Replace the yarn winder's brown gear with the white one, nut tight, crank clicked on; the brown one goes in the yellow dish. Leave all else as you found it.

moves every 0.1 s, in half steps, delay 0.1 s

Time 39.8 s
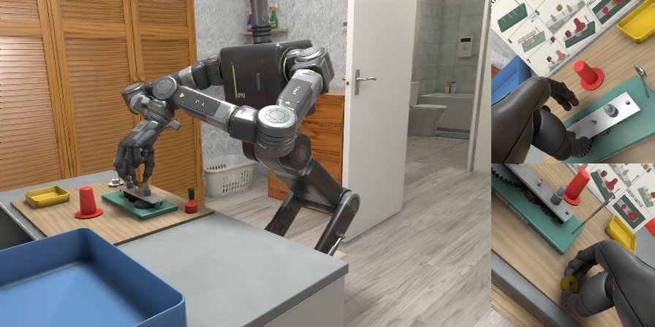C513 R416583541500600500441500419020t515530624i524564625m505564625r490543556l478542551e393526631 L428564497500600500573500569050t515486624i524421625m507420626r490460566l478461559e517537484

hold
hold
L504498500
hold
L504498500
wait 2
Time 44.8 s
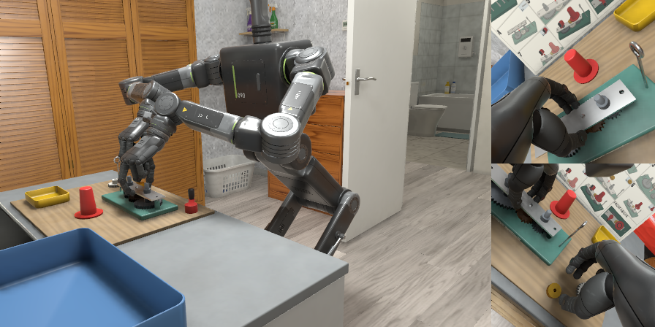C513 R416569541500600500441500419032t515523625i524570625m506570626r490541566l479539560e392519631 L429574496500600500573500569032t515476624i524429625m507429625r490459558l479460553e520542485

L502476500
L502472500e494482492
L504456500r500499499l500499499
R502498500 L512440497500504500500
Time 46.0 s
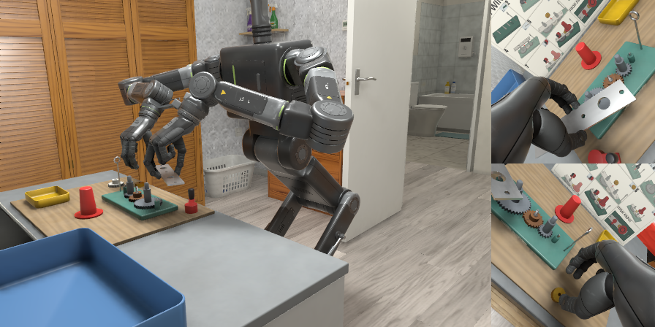C513 R419568538500600500444501417032t515523625i524570625m506570626r490541566l479539560e392519626 L452561487500600500593500537032t515476624i524429625m507429625r490457556l478458551e549533475

R564474423500474502500 L527498489500512500500
R551480415500472500500
R519484405498472498500
R493490401498472498500
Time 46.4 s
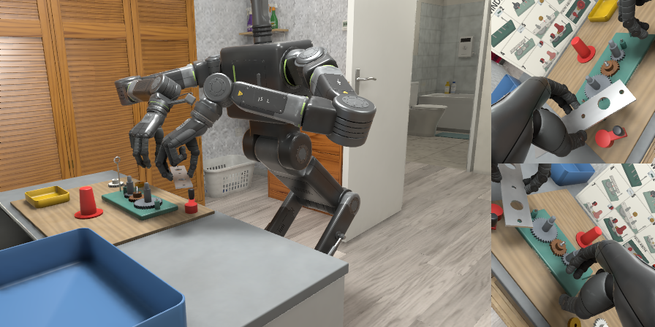C513 R430564525499600501457500410032t515523625i524570625m506570626r490541566l479539560e394517609 L459562484500600500596500527032t515476624i524429625m507429625r490457556l478458551e558530474

R475498404498472500500
R471506412498476500500
R477520443498484500500
R488532471
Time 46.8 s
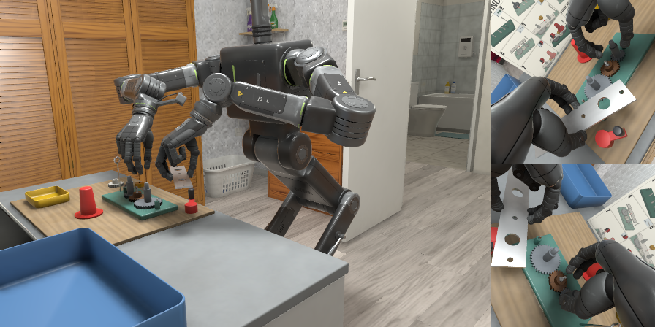C513 R428563503500600501477501403032t515523625i524570625m506570626r490541566l479539560e398516598 L459562483500600500596500527032t515476624i524429625m507429625r490457556l478458551e558530474

R494526496
hold
R498498504
hold
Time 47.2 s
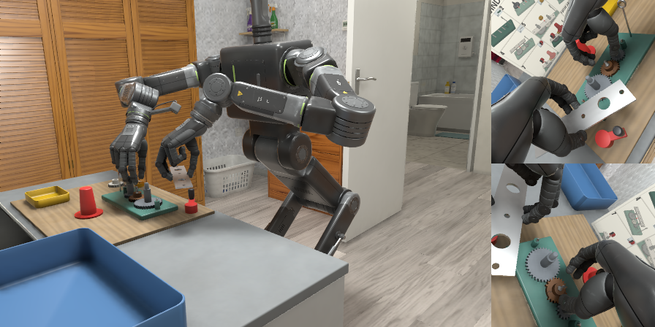C513 R427568499500600501480501402032t515523625i524570625m506570626r490541566l479539560e400518596 L459562484500600500596500527032t515476624i524429625m507429625r490457556l478458551e558530474

hold
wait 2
R498498504 L500498504
hold
R500498504500498500500
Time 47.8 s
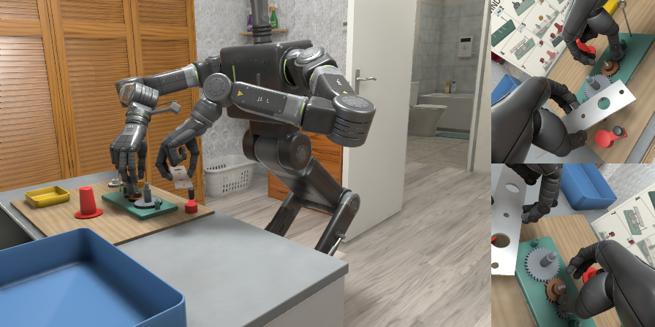C513 R426568499500600500480500402032t515523625i524570625m506570626r490541566l479539560e400518596 L459562484500600500596500527032t515476624i524429625m507429625r490457556l478458551e558530474

hold
hold
hold
R500520502
R498542502
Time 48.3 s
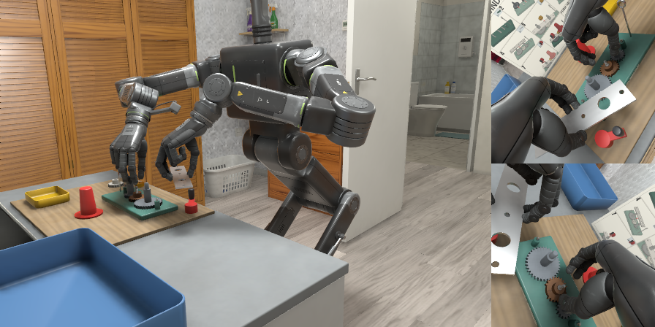C513 R426568500500600500481501402032t515523625i524570625m506570626r490541566l479539560e399518596 L459562484500600500596500527032t515476624i524429625m507429625r490457556l478458551e558530474

R500550502
R498540502
R500524504
L500496504
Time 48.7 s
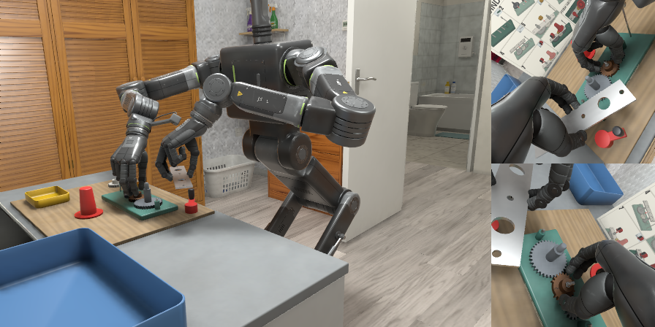C513 R426576499500600501481501402032t515523625i524570625m506570626r490541566l479539560e400522596 L459562484500600500596500527032t515476624i524429625m507429625r490457556l478458551e558530474

R500498502
hold
hold
Rt500507500i500496501m500494500
Rt500512500i500490501m500489500
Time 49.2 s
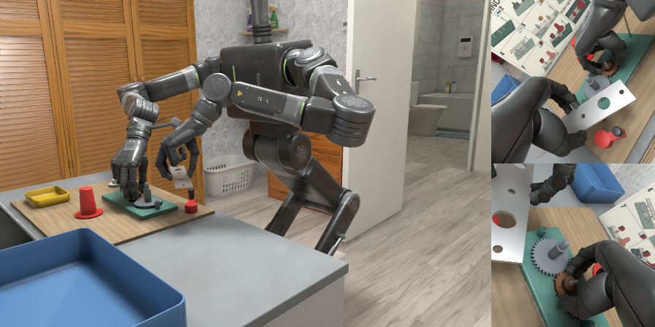C513 R426578499500600500481500402032t515523625i524570625m506570626r490541566l479539560e401523597 L458562484500600500596500527032t515476624i524429625m507429625r490457556l478458551e557530474

Rt500506500i500491500m500495500
Rt500507499i500496499m500496499l500500499
Rt501508497i499496498m500497498r500500498l500500498
Rt501510497i499497499m500494498r500500497l500500497
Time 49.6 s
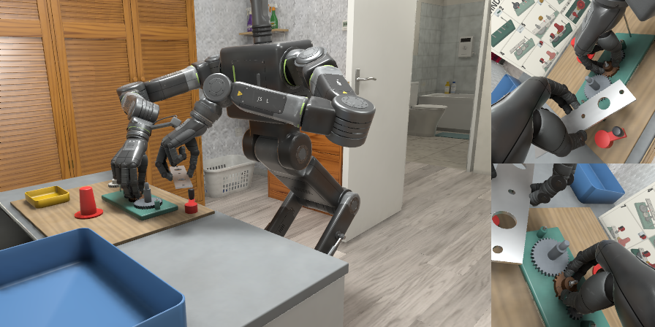C513 R426578499500600500481500402017t515531625i524563626m506563626r490541566l479539559e401523596 L458562484500600500596500527032t515476624i524429625m507429625r490457556l478458551e557530474

R500496502t500510497i499496499m500493498r500500497
R500492502i499495499r500500497l501500497
R500486502t500511497m499493497r500500497
R500480502t500513496i499495498m499493497r500500497l501501498
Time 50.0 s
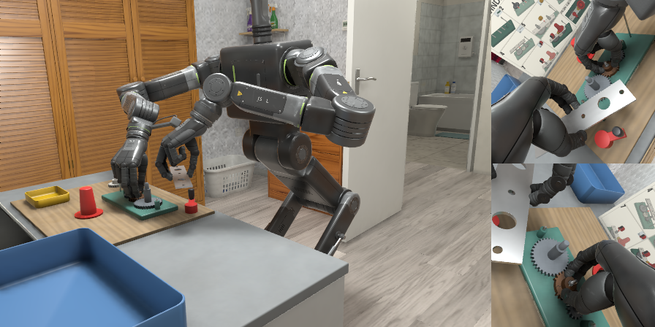C513 R426577499500600501481501402015t516532624i523562625m507562626r490540562l479539556e401523596 L458562484500600500596500527032t515476624i524429625m507429625r490457556l478458551e557530474

R500468502r500500497l500501498
R500450502
R492432506500504500500i500495499m500493497r500501498l500500498
R478422507500508500500
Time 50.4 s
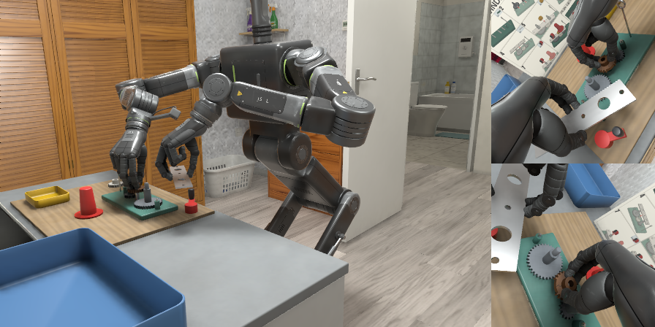C513 R426570499500600500480500402014t516533624i523562625m506562625r490540559l479540553e400520596 L458562484500600500596500527032t515476624i524429625m507429625r490457556l478458551e557530474

R451436511500514500500
R423466516500522500500t499513496r499501498l500501499
R399492518500530500500 Lt504472490
R393502520500532500500
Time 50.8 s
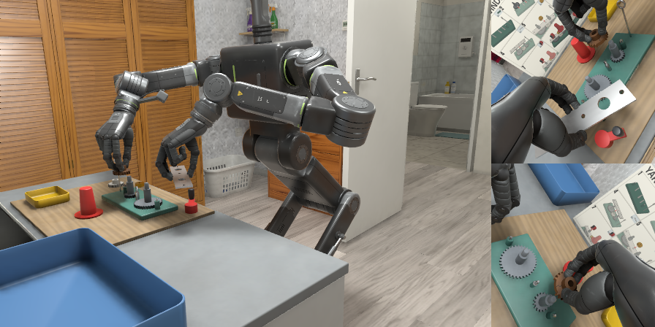C513 R417560501500600500471500404014t516533624i524562625m506562625r490541557l479540552e397513599 L459562484500600500596500527032t515476624i524429625m507429625r490457556l478458551e557530474

R391502520500532500500r500501499l500501499
R395500520500532500500
R395500520500532502500
R395500520500532502500
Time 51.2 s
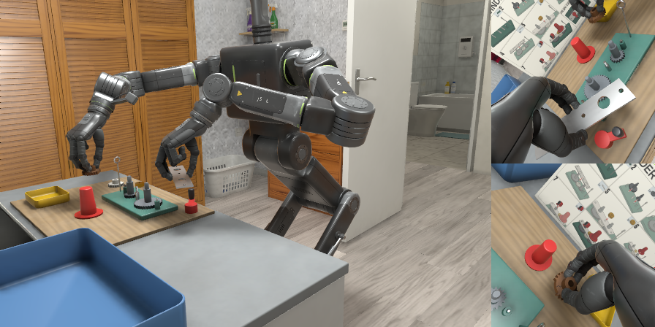C513 R393560505501600500448501414014t515533624i524562625m506562625r490543556l478542551e395513605 L458562484500600500596500527032t517476624i524429625m507429625r490457556l478458551e557530474

R395502520500532500500
R395502520498532500500
R401510518498530502500
R407526519500528502500m500492497
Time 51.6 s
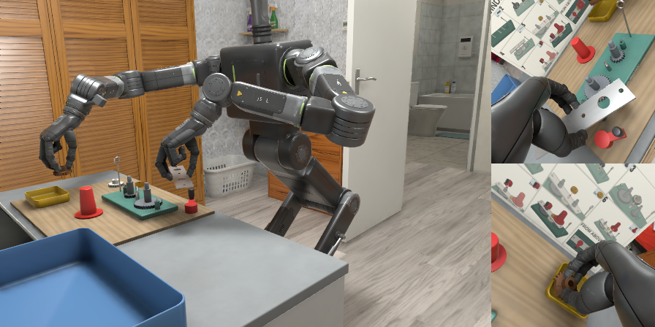C513 R371561509501600500431500428014t515533624i524562625m506562625r490543556l478542551e394512607 L458562484500600500596500527032t517476624i524429625m507429625r490457556l478458551e557530474

R433540514500522502500t500515495m500491496
R463546508500512502500t500517495i499494498
R488536503t500518494i499493498m500490496
R498518502t499513496i499496499m500492497
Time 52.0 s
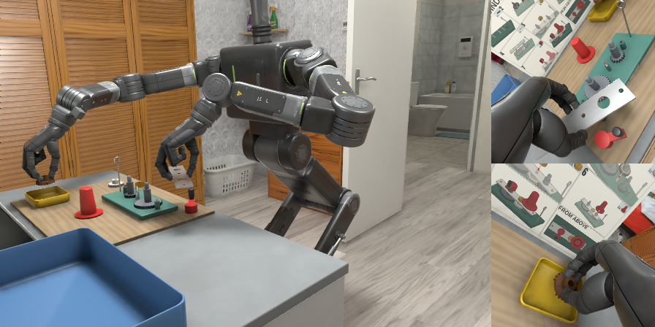C513 R359570512500600500422500437014t515533624i524562625m506562625r490543556l478542551e395515605 L458562484500600500596500527032t517476624i524429625m507429625r490457556l478458551e557530474

hold
Lt502472491i498515496
hold
R502502502
R500520504
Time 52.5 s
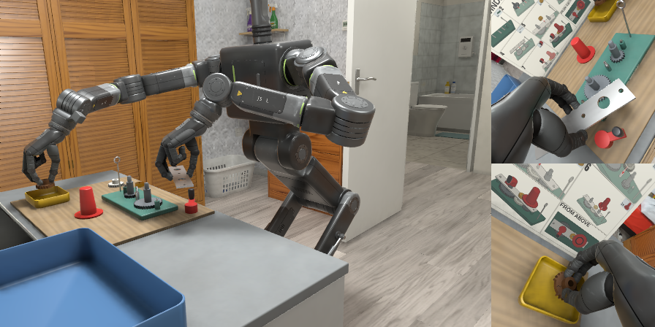C513 R359571512500600500422500437014t515533624i524562625m506562626r490543556l478542551e396516605 L458562484500600500596500527032t516476624i524429625m507429625r490457556l478458551e557530474

R500538506
R500544506
R500538502
R500522502
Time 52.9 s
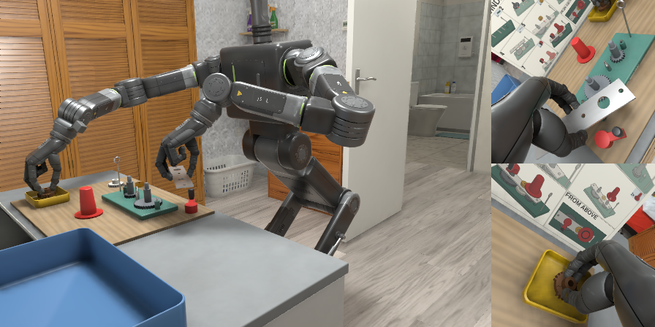C513 R359579512500600500422500437014t515533624i524562625m506562626r490543556l478542551e396519605 L458562484500600500596500527032t516476624i524429625m507429625r490457556l478458551e557530474

R502508502
R502500502
hold
Lt501472491
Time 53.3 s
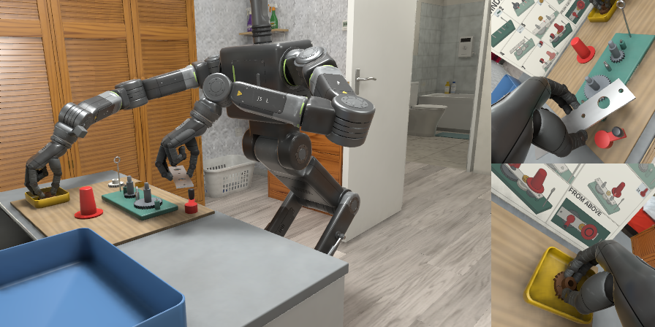C513 R359581512500600500422500437014t515533624i524562625m506562626r490543556l478542551e397521604 L458562484500600500596500527032t516476624i524429625m507429625r490457556l478458551e557530474

hold
Rt500509497i499497499m499493497
Rt500503499i500499500m500498499
R502500502t500499500i500501500m500501500
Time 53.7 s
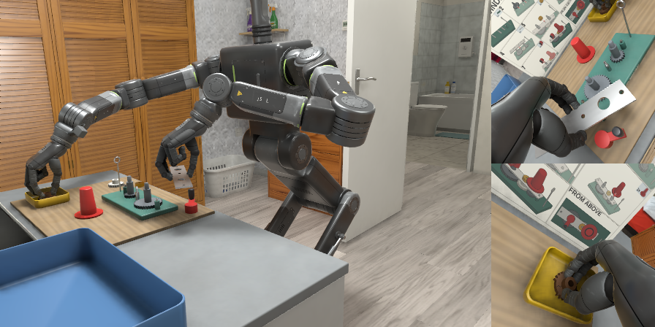C513 R359581512500600500422500437014t515533624i524562625m506562626r490543556l478542551e397521604 L458562484500600500596500527032t515476624i524429625m507429625r490457556l478458551e557530474

Rt500499500i500502500
R502498502t500499500i500502500m500502500
Rt500498500i500503500m500503500
R500492502t500494500i500506500m500506500r500499502l500499501
R500466502t500493500i500509500m500508500r500497503
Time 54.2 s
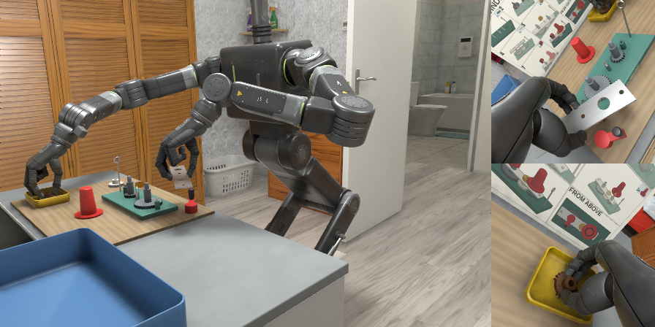C513 R359581512500600500422500437020t515530624i524565625m506565625r490543556l478542551e397521604 L458562484500600500596500527032t515476624i524429625m507429625r490457556l478458551e557530474

R506440506i500505500m500505500r500498506l501498505
R532438530500494500500i500501500r500499504l501499504
R559456559500488498500m500499500
R578478578500484498500r500501504l500500502
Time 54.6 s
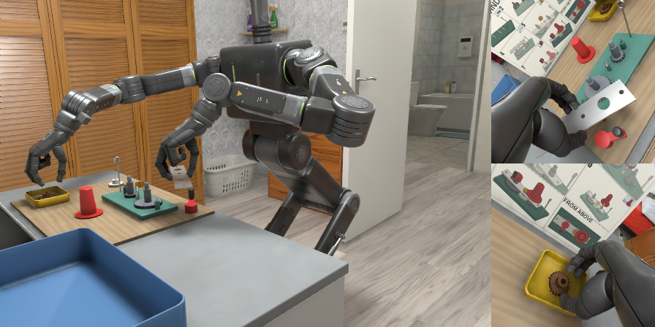C513 R363571516500600500424500435032t515524624i524571625m506571625r490540561l479540555e395517608 L458562484500600500596500527032t515476624i524429625m507429625r490457556l478458551e557530474

R583490585500482500500r500500504
R587498585500482500500r500501503l500500502
R587500585500482498500r500500502l500500502
R588500583502482498500
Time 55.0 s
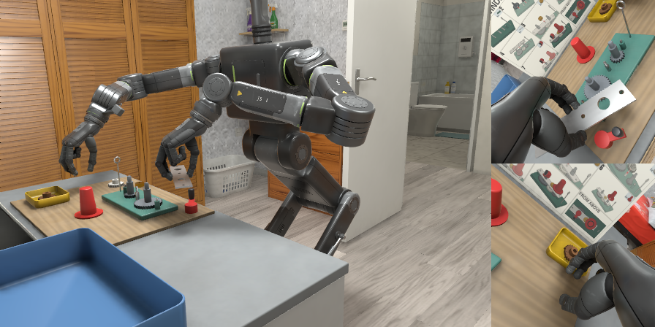C513 R380569532499600499432499427032t515524624i524570625m506570625r490541565l478540557e391515627 L458562484500600500596500527032t515476624i524429625m507429625r490457556l478458551e557530474

R582502579502482498500
R561514559500486498500l501500501
R538528536500492498500
R519522515 L500498500
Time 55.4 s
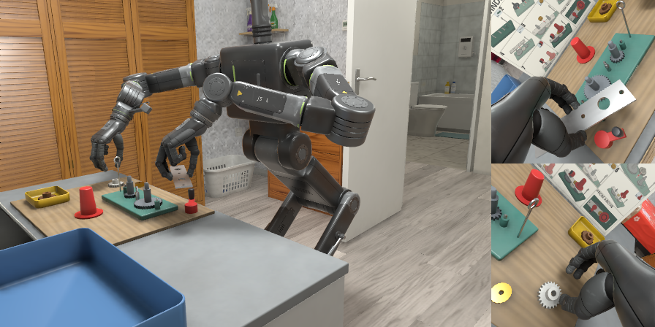C513 R394571545500600499440499420032t515524624i524570625m506570625r490540566l479539559e392516642 L458562484500600500596500527032t515476624i524429625m507429625r490457556l478458551e557530474

hold
R502500502
hold
hold
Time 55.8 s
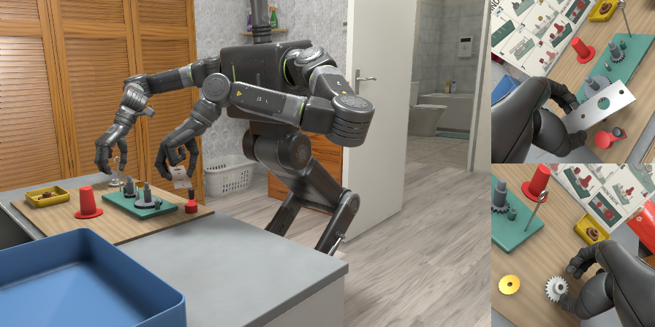C513 R396574546500600500441500420032t515524624i524570625m506570625r490540566l479540559e392517643 L458562484500600500596500527032t515476624i524429625m507429625r490457556l478458551e557530474

R500516502
R500532502
R502538500
R502532500
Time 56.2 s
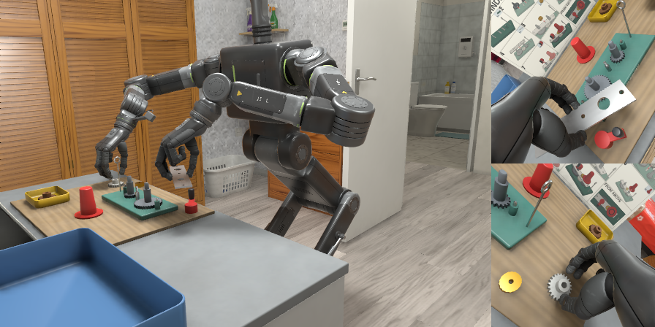C513 R395578546500600500441500420032t515524624i524570625m506570625r490540566l479540559e392518643 L458562484500600500596500527032t515476624i524429625m507429625r490457556l478458551e557530474

R502518500
hold
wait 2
Lt504472491
hold
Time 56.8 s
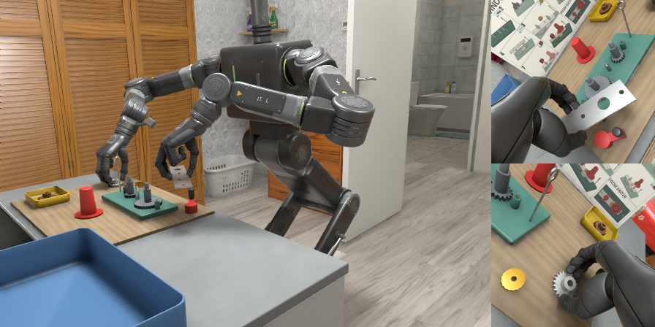C513 R395581546500600500441500420032t515524624i524570625m506570625r490540566l479540559e393520643 L458562484500600500596500527032t515476624i524429625m507429625r490457556l478458551e557530474

R502498500
hold
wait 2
Rt500505500i500494500m500494500
Rt500511500i500489500m500489500
